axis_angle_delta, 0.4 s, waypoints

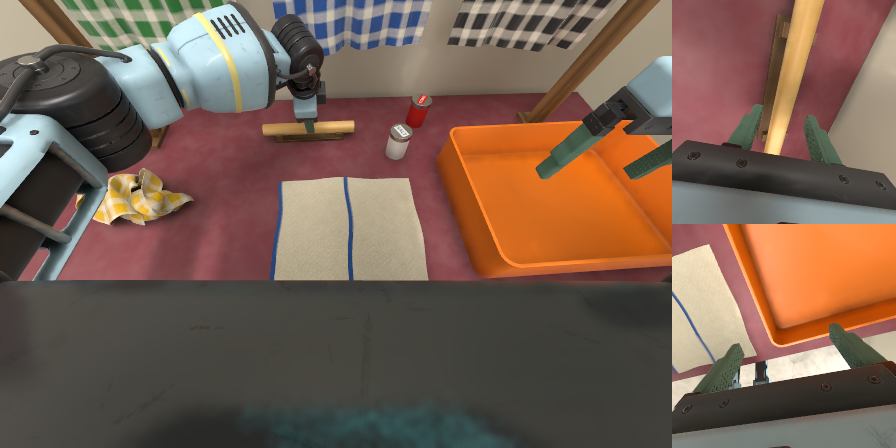R 381 -339 1047, 0 0 -100, 0 -100 0, 110. L 699 69 878, 39 1 -92, 92 5 39, 54. Base. Head 0 63. Camera 182 0 1276, 45 0 -89, 0 -100 0

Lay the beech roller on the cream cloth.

right position: 0.0 0.0 0.0
left position: 2.2 0.3 -4.4; rotation: -0.02 -0.08 1.00 0.5; gripper: 5.1
